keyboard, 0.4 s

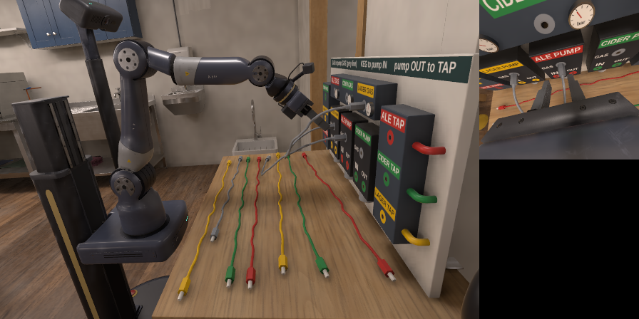R 213 183 734, 71 70 0, -1 0 -100, 35. Base. Camera 404, -3 34 94, 99 10 0

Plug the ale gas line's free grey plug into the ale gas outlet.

> a41 r5 w69 q16
